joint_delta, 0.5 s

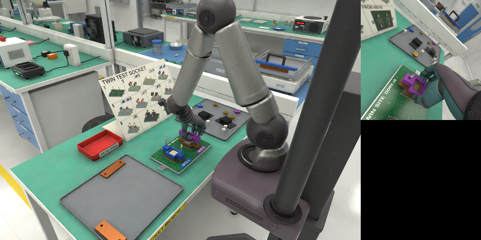R joints -15 31 -13 125 -53 39 140, 398 -95 65, 1 0 -100, 0 -100 0, 42, tips 14 19 124, 21 76 125, 4 76 126, -13 69 121, -28 72 109. Torso joints 675. Base. Camera -96 616 680, 52 -67 -53, -79 -62 1

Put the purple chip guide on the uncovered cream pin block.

R492546490495483470534485t502525494i499485497m500490498r501499499l500500500
